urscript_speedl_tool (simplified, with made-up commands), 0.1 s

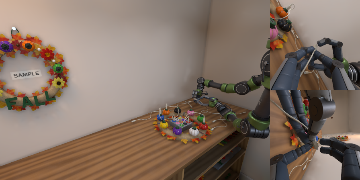R 517 491 1179, -64 21 -74, -20 -98 -10, 22, tips 0 -20 129, 12 19 131, -12 19 131. L 553 494 1168, -81 1 58, 35 -79 50, 0, tips 0 4 144, 12 -10 147, -12 1 144. Base. Camera 630, -1 31 95, 100 3 0

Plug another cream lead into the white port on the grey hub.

right: speedl(in_tool([-0.014, -0.001, -0.109, 0.00, 0.00, 0.00]), a=5)
right: rq_move(211)
right: set_thumb([0.000, 0.000, 0.000])
right: set_index([0.000, 0.000, 0.000])
right: set_middle([0.000, 0.000, 0.000])
left: speedl(in_tool([0.000, 0.000, 0.000, 0.00, 0.00, 0.00]), a=5)
left: rq_move(255)
left: set_thumb([0.000, 0.000, 0.000])
left: set_index([0.000, 0.000, 0.000])
left: set_middle([0.000, 0.000, 0.000])
set_base([0.000, 0.000, 0.00])
